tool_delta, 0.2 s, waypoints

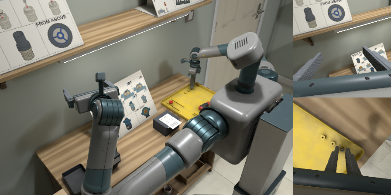R 313 1106 1572, 0 100 0, 38 0 93, 20. L -224 543 769, -44 28 85, 89 3 45, 128. Base. Camera 1939, -1 61 79, 100 1 0

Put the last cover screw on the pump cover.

R500500501500500500480 L500500500500500500500 B500500500
